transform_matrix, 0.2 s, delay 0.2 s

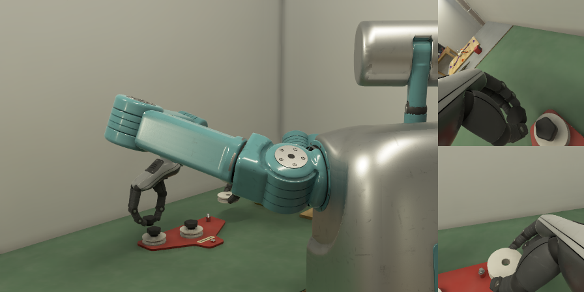R 594 220 74, 1 66 -75, 100 -2 0, 32, tips 16 14 124, 15 78 125, 6 45 63. L 466 438 77, 0 0 -100, 44 -90 0, 25, tips 16 -26 124, 24 -66 125, 6 -66 125. Base. Camera -842 562 550, 95 -21 -23, -22 -98 -1
right matrix: 0.019 1.000 0.013 0.594 0.749 -0.023 0.663 0.220 0.663 -0.003 -0.749 0.074; gripper: 0.032; thumb: 0.016 0.014 0.124; index: 0.015 0.078 0.125; middle: 0.006 0.045 0.063
left matrix: 0.899 0.437 0.001 0.466 0.437 -0.899 0.002 0.438 0.001 -0.001 -1.000 0.077; gripper: 0.025; thumb: 0.016 -0.026 0.124; index: 0.024 -0.066 0.125; middle: 0.006 -0.066 0.125
base: 0.000 0.000 0.000

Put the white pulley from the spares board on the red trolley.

right matrix: -0.008 1.000 -0.008 0.595 0.741 0.011 0.671 0.235 0.671 -0.001 -0.741 0.073; gripper: 0.017; thumb: 0.017 0.033 0.121; index: 0.017 0.058 0.122; middle: 0.006 0.044 0.063
left matrix: 0.899 0.437 0.000 0.466 0.437 -0.899 0.002 0.438 0.001 -0.001 -1.000 0.077; gripper: 0.010; thumb: 0.017 -0.043 0.119; index: 0.022 -0.058 0.123; middle: 0.006 -0.057 0.121
